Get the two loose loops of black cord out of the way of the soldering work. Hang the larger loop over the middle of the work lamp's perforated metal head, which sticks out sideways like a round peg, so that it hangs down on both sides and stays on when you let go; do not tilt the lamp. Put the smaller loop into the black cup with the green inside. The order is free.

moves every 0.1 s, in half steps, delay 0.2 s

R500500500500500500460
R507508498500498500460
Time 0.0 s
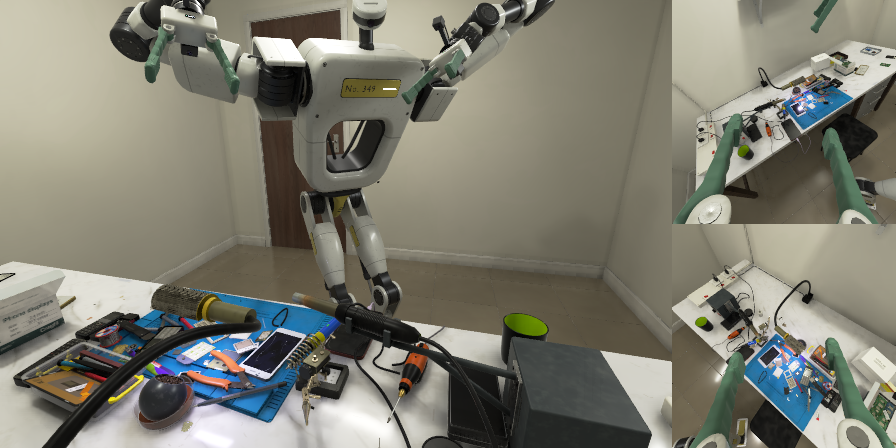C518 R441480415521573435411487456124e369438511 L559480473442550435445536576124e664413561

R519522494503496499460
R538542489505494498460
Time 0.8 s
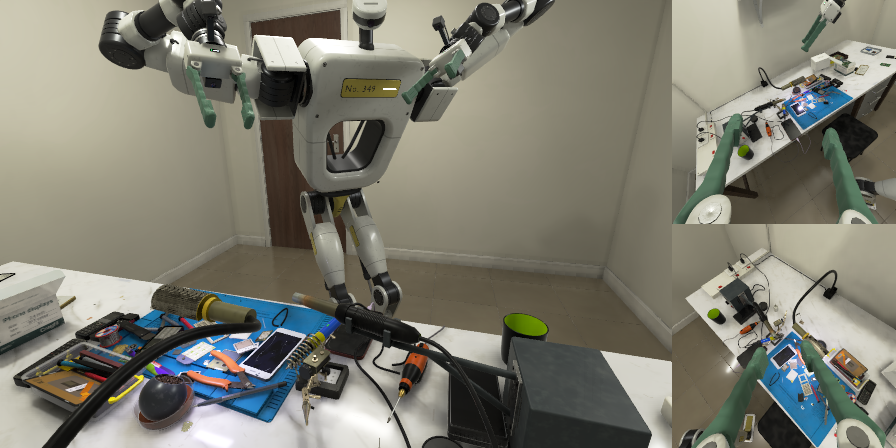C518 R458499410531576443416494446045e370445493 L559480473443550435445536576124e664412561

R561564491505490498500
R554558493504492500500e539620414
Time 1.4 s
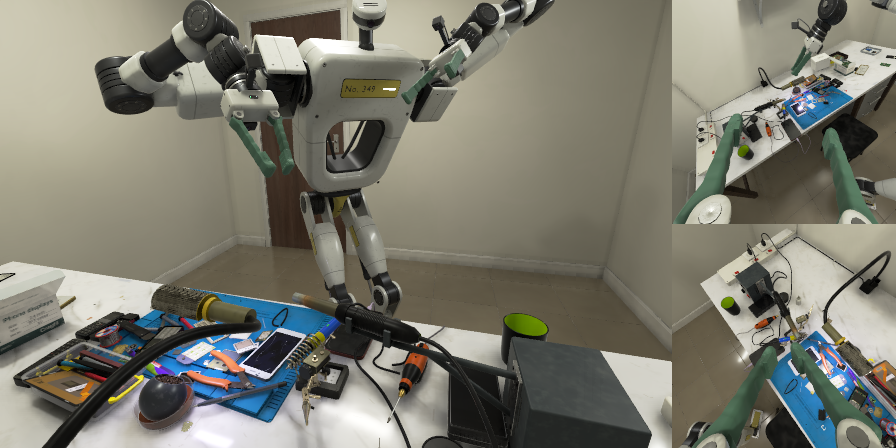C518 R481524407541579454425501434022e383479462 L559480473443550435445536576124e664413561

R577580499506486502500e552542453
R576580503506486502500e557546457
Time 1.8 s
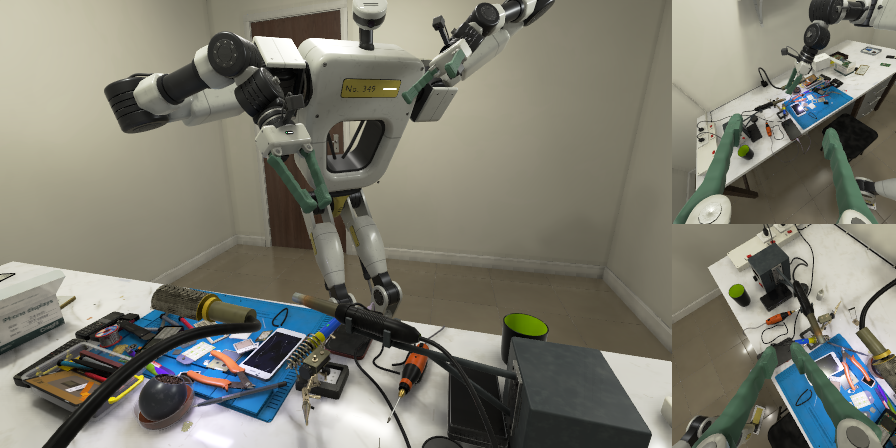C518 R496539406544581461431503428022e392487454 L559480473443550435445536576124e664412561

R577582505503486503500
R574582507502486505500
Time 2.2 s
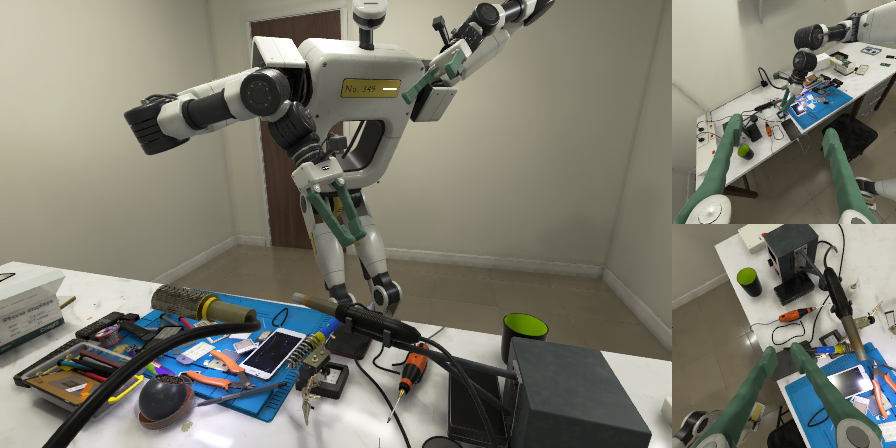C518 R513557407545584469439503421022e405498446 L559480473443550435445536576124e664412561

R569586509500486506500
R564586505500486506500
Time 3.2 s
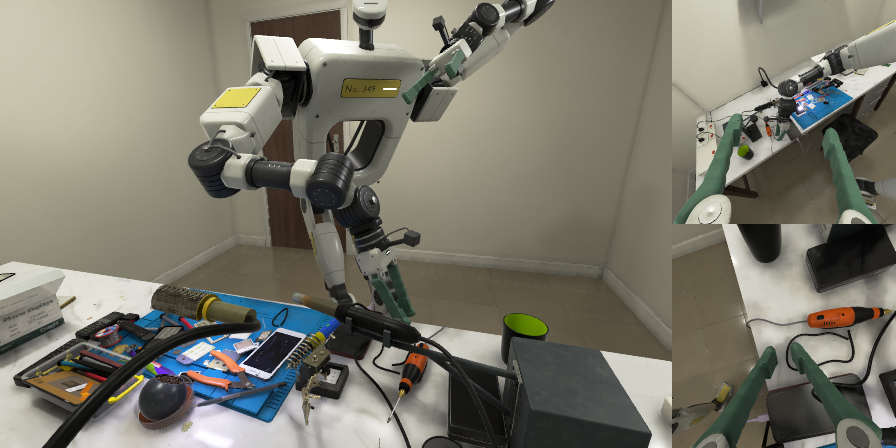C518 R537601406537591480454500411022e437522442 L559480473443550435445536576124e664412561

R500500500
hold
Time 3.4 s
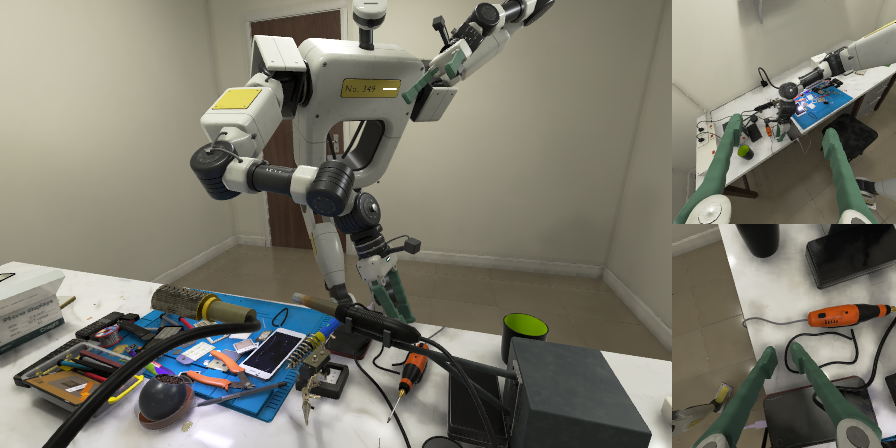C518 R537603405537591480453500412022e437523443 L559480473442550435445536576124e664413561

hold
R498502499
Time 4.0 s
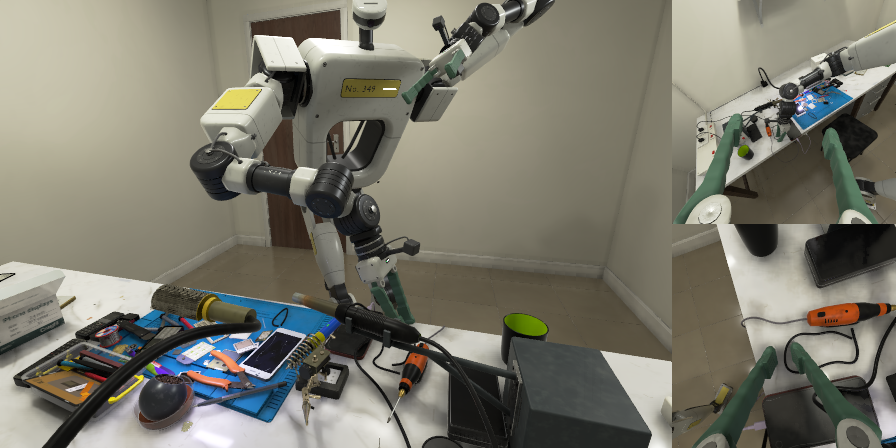C518 R536605405538591480453500412022e437524443 L559480473442550435445536576124e664413561

R500512500
R500512500
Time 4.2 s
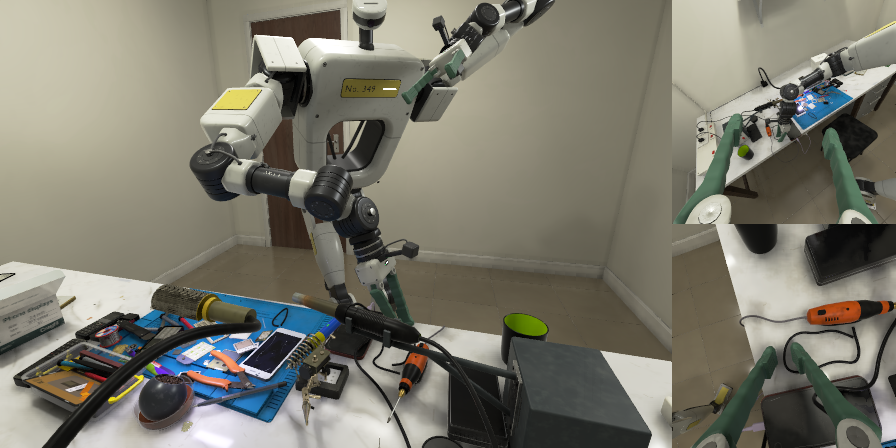C518 R536606405538591480453500412022e437524443 L559480473442550435445536576124e664413561

R500510500
R500500500
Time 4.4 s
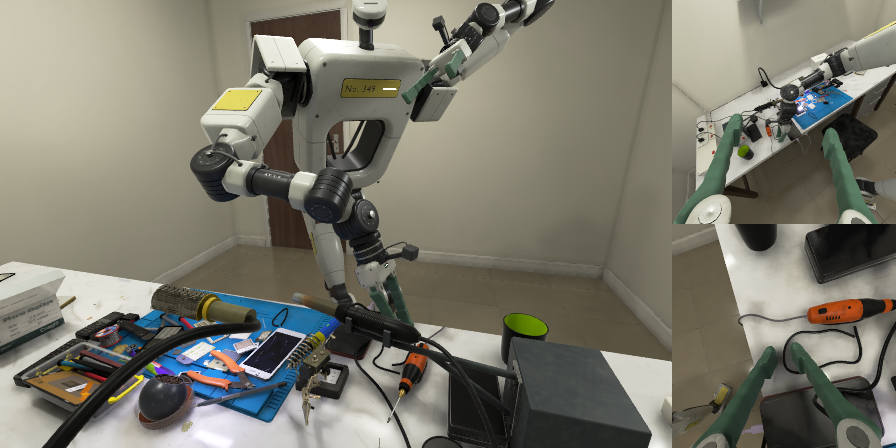C518 R536607405538590480453500412022e437524444 L559480473442550435445536576124e664413561

hold
hold
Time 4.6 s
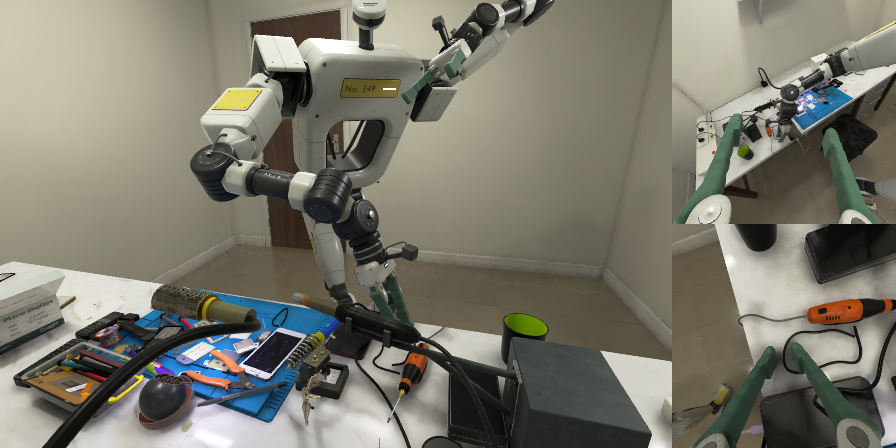C518 R536607405538590480453500412022e437524444 L559480474442550435445536576124e664413561

hold
hold
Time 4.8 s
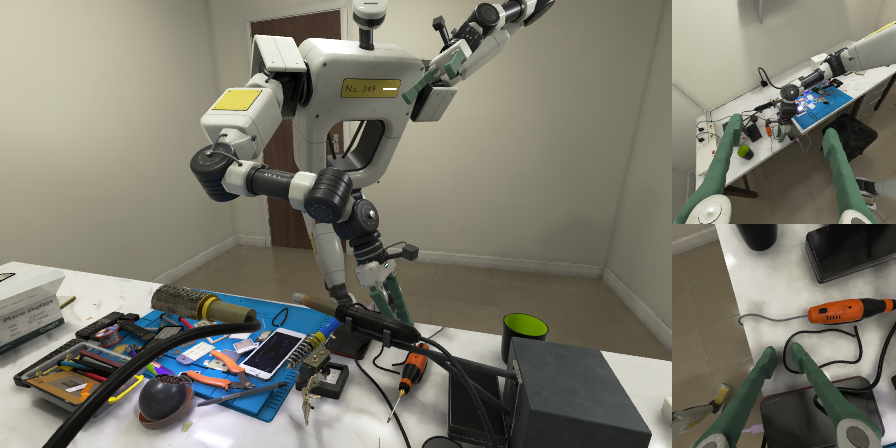C518 R536607405537591480453500412022e437524444 L559480473442550435445536576124e664413561

hold
R500504500
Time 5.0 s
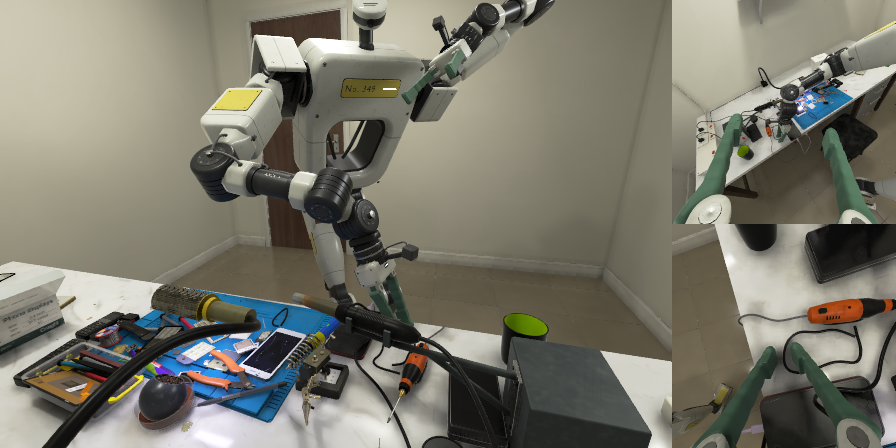C518 R536607405537591480453500412022e437524444 L559480473442550435445536576124e664413561

R500508500500500500478
R500510500
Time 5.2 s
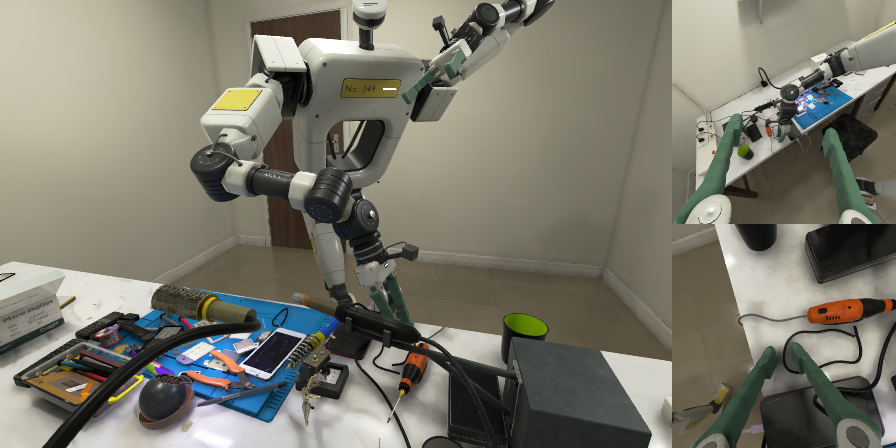C518 R536607405537591480453500412022e437524444 L559480473442550435445536576124e664413561

hold
hold
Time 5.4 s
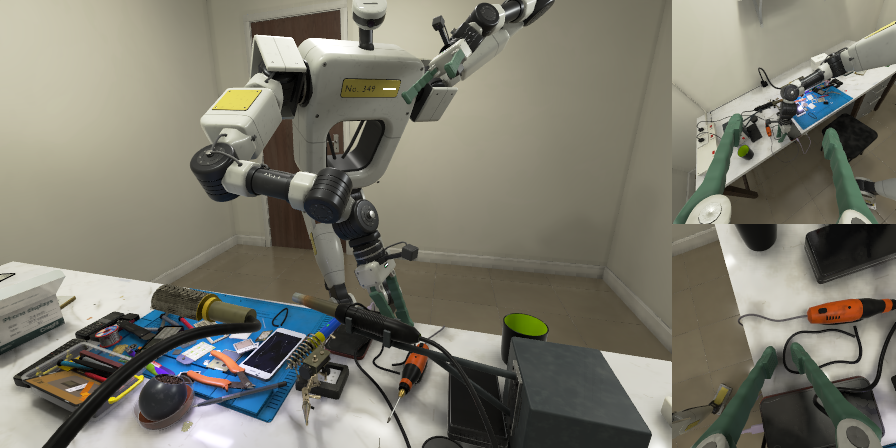C518 R536607405538590480453500412022e437524444 L559480473442550435445536576124e664413561

hold
hold
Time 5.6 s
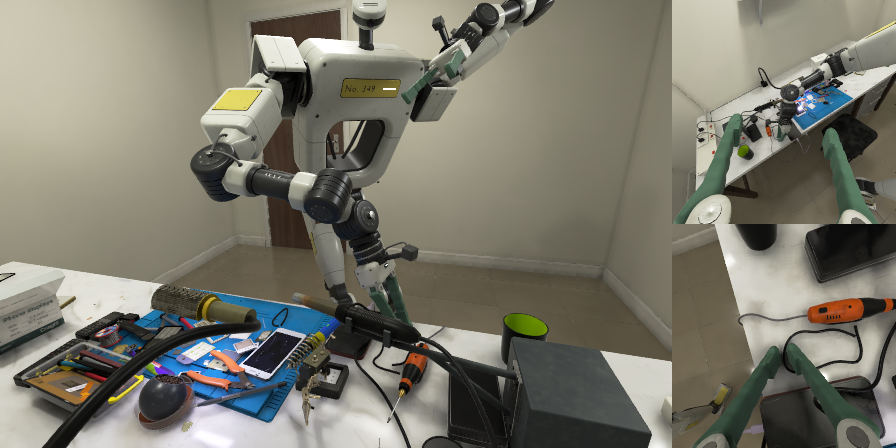C518 R536607406537591480453500412004e437524444 L559480473442550435445536576124e664413561

R501502498
R503490499
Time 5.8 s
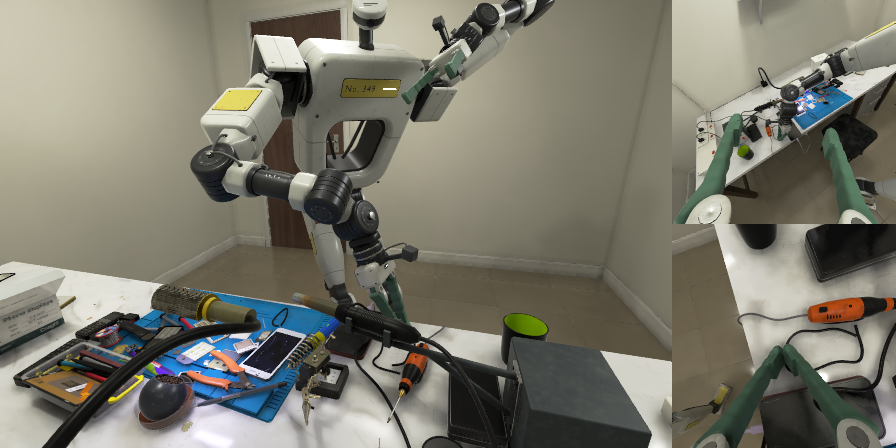C518 R536607406537591480453500412000e437524444 L559480473442550435445536576124e664413561

R502474501
R503450503
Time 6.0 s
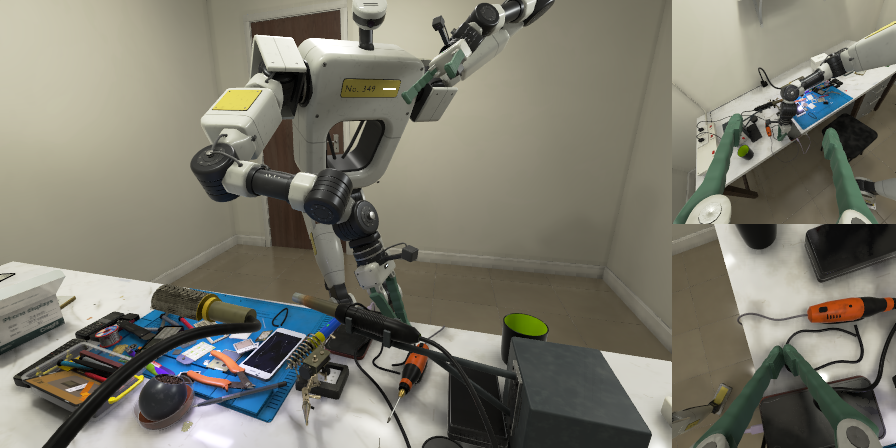C518 R536607406537591480453500412000e437524444 L559480473442550435445536576124e664413561

R502440507
R500444504
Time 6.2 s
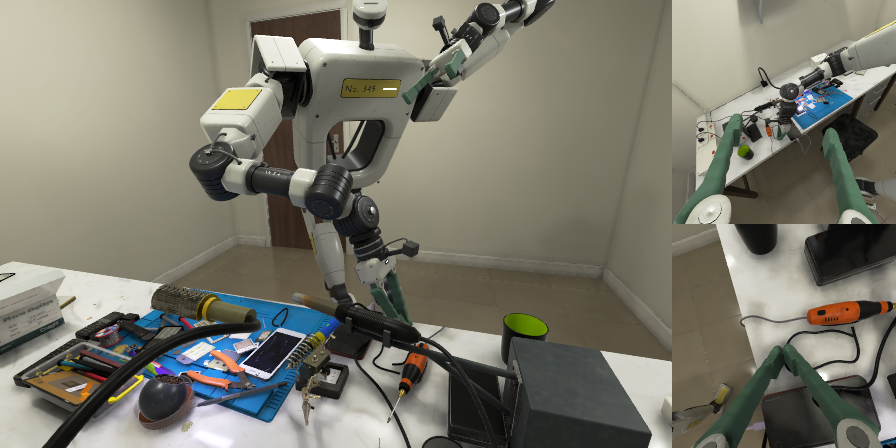C518 R536602406538591480453500412000e436523443 L559480473442550435445536576124e664413561

R501460503
R502480501
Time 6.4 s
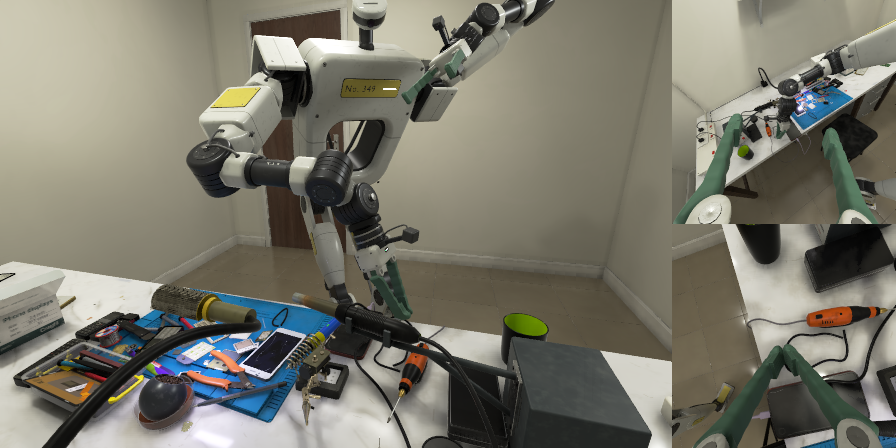C518 R536597406538590480453500412000e436521442 L559480473442550435445536576124e664413561

hold
hold
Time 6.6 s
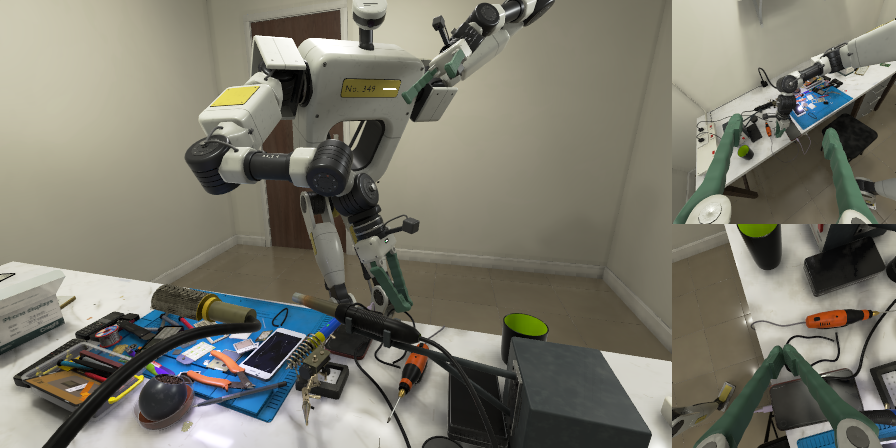C518 R536593407538590480453500412000e436519441 L559480473442550435445536576124e664413561

hold
R501484503500504500500
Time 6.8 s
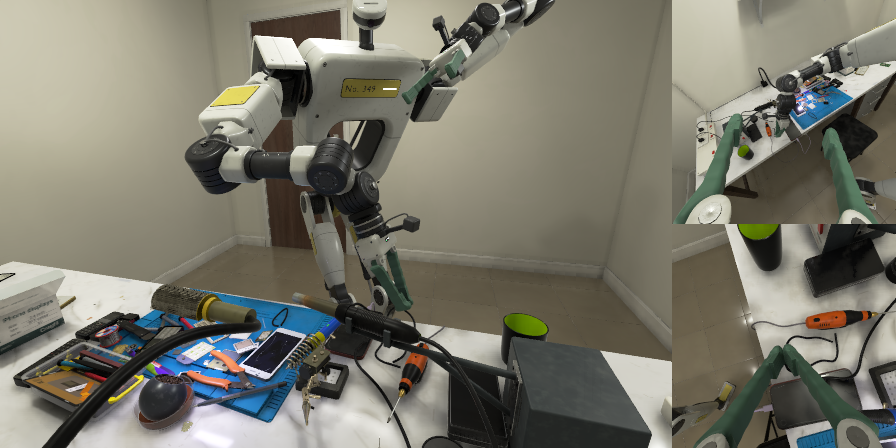C518 R536593406537591480453500412000e436519441 L559480473442550435445536576124e664413561

R500462504500510500500
R502434507500516500500
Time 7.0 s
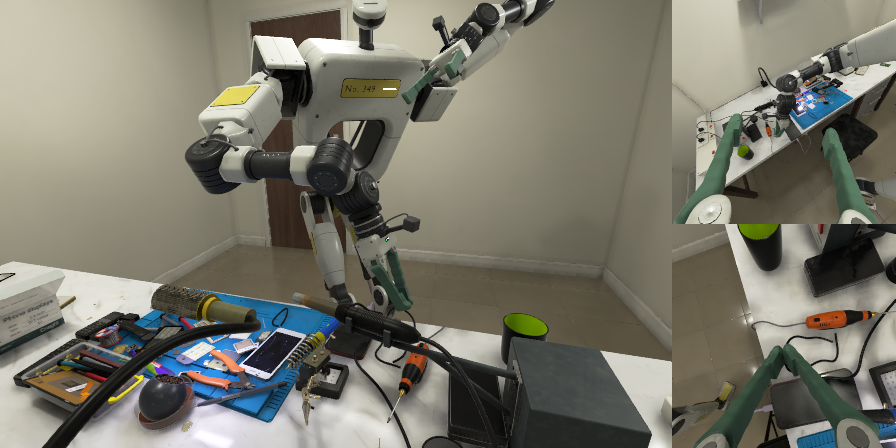C518 R536593407537591480453500412000e436519441 L559480473442550435445536576124e664413561

R503414510500524500500e515446467
R500400511500528500500e519414454
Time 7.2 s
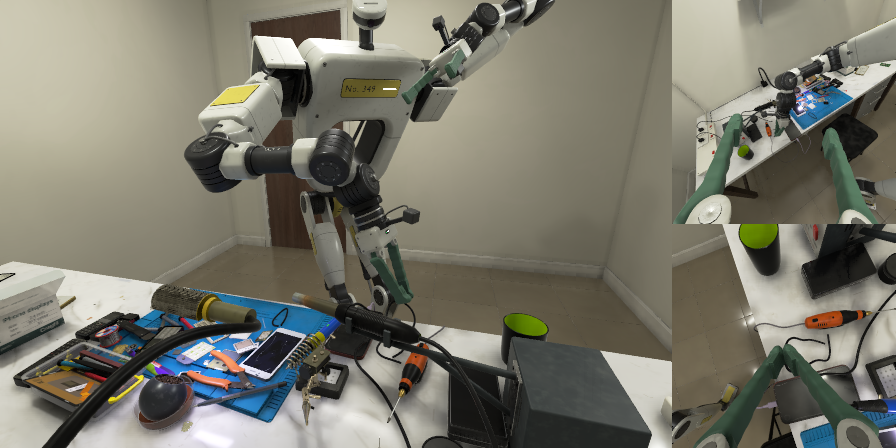C518 R536587407537591478449500414000e437518440 L559480473442550435445536576124e664413561

R489400511499532502500e520396452
R471412515499534502500e510398461
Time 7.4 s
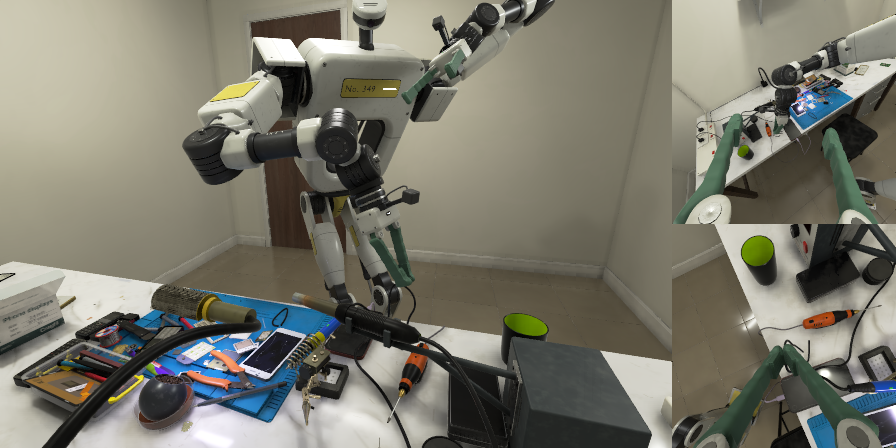C518 R537575409534590473439500421000e439508434 L559480473442550435445536576124e664413561

R454428519499536502500e498402471
R434450522500536500500e483404483
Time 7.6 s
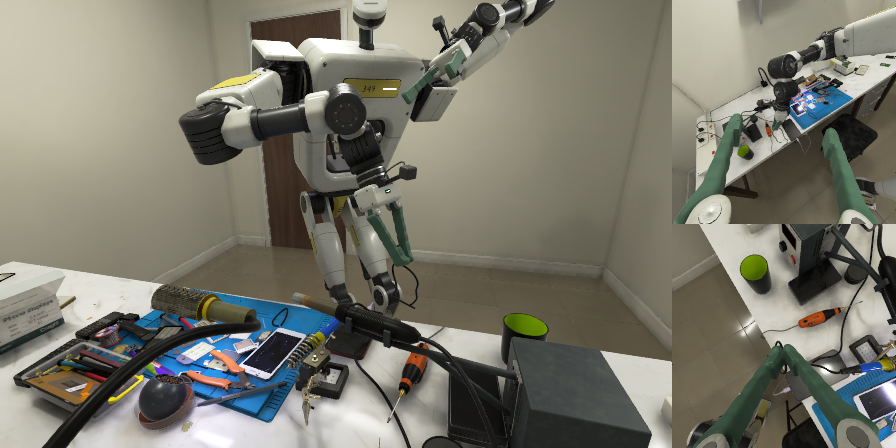C518 R535567410532590470432499427000e439503432 L559480473442550435445536576124e664413561

R419466521500536500500e471406491
R405482520502536501500e461420500
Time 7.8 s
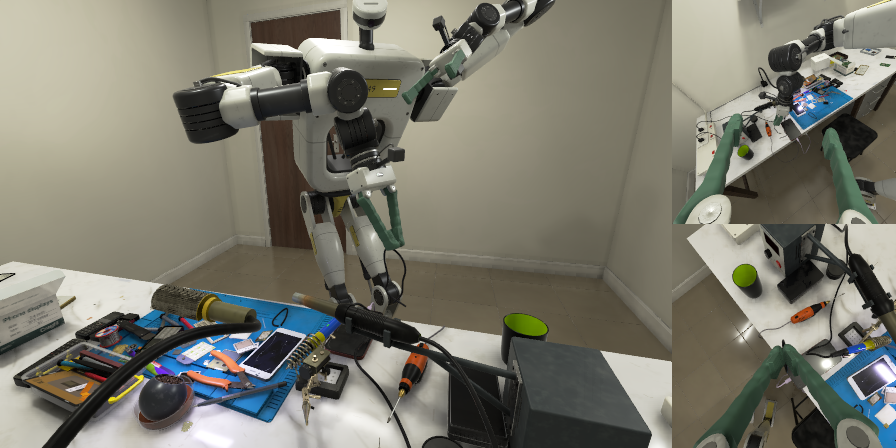C518 R528559413527589464421499439000e438487428 L559480473442550435445536576124e664412561

R397490517501536503500e456428505
R390496510501536503500e448432513
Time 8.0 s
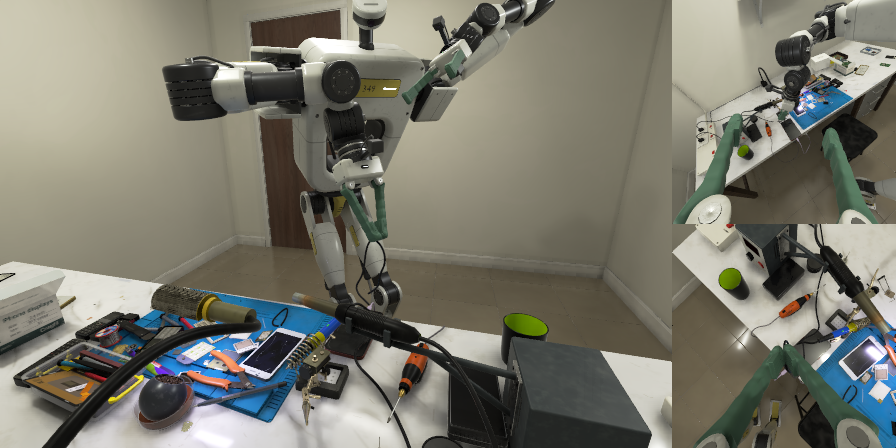C518 R521557414523589461415499447000e436483428 L559480473442550435445536576124e664413561

R389498501499536502500e440434518
R388500492500534500500e438438528
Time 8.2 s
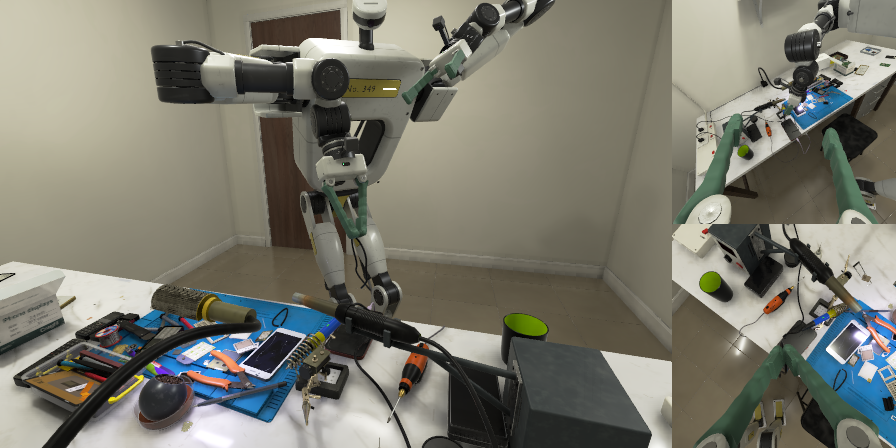C518 R507556416516589458407499462000e428472429 L559480473442550435445536576124e664413561

R388502486500532500500e432444534
R388502479502530501500e426460538
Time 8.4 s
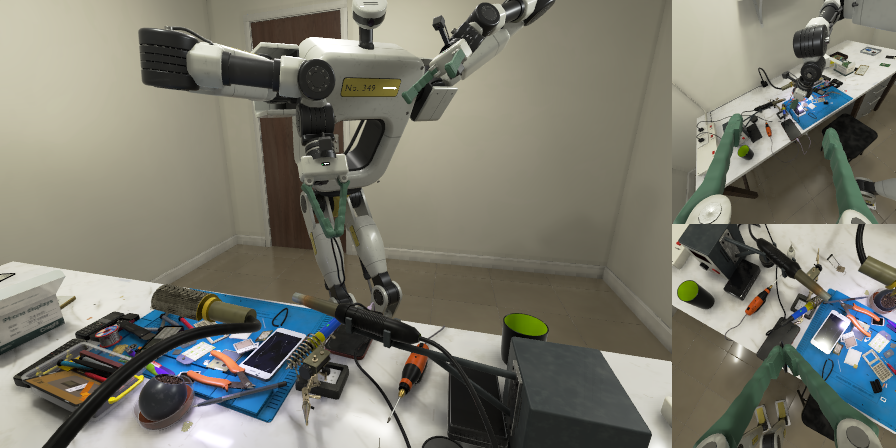C518 R498556416513589456404499471000e424468431 L559480473442550435445536576124e664412561

R393498473499528502500e423482546 Le500494500
R392504474499528502500e420508547
